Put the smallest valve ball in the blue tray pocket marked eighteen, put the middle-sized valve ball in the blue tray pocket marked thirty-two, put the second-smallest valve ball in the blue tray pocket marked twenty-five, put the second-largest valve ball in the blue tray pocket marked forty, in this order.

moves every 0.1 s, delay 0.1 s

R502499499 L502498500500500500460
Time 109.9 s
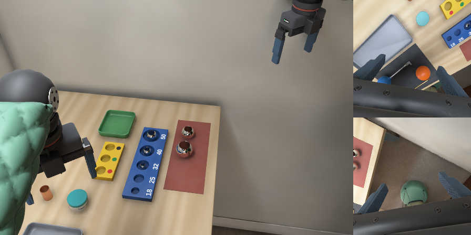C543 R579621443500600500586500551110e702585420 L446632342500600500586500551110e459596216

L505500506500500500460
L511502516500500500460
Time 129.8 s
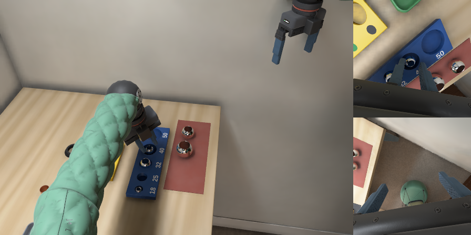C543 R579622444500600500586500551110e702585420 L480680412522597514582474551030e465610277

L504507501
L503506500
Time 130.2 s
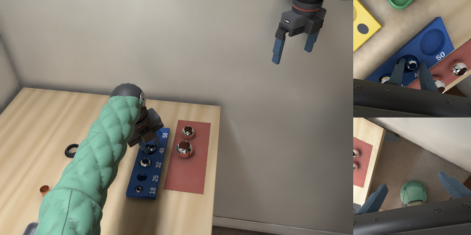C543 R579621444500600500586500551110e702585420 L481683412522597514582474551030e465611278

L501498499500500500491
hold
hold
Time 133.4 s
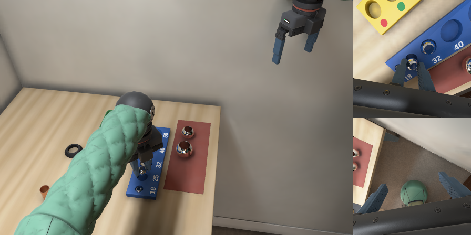C543 R579621443500600500586500551110e702585420 L476677386500600500585500553024e461601261

hold
L502498499
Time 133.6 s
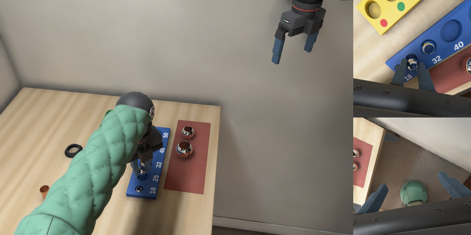C543 R579622444500600500586500551110e702585420 L476677386500600500585500553024e461601261

hold
L501498499
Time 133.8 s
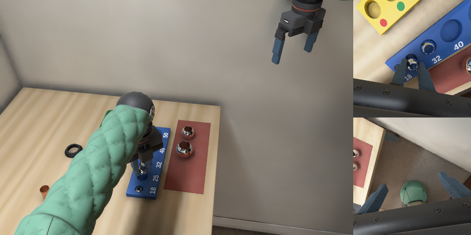C543 R579621444500600500586500551110e702585420 L477677386500600500585500553024e461601261

L501501499
L501506499
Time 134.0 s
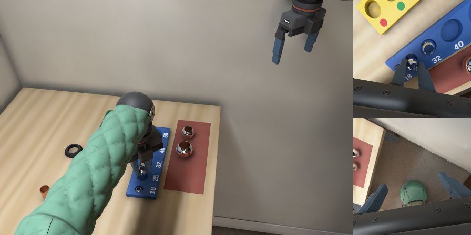C543 R579621444500600500586500551110e702585420 L477677386500600500585500553024e461601261

L501509499
L501509499
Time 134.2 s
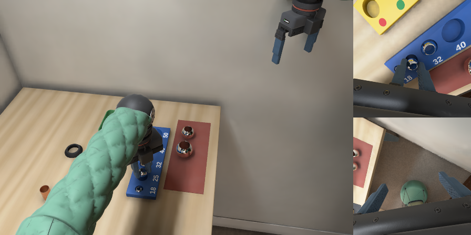C543 R579621444500600500586500551110e702585420 L477680386500600500585500553024e461602261

L501507499
R502498499 L501504500
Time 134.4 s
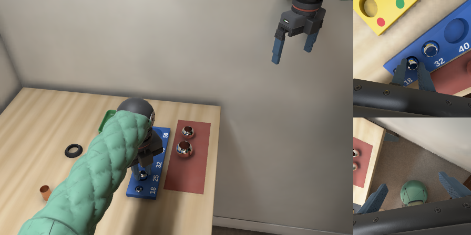C543 R578622444500600500586500551110e702585420 L476682386500600500585500553024e461603261

L501501500500500500510
L502499500500500500508
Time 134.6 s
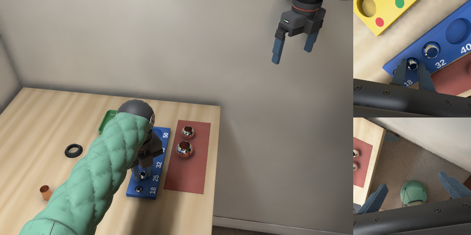C543 R579621444500600500586500551110e702585420 L476683386500600500585500553024e461604261

hold
L501498499
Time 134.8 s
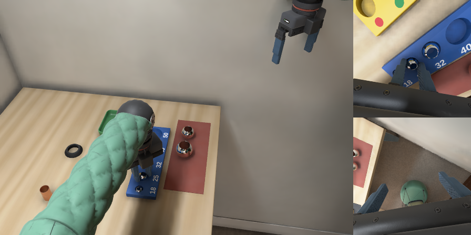C543 R579621444500600500586500551110e702585420 L477683386500600500585500553032e461604261

hold
hold
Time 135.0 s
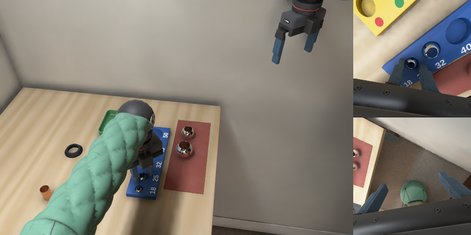C543 R579621444500600500586500551110e702585420 L476683386500600500585500553032e461604261

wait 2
L502491500
L503483502500500500522e503496509
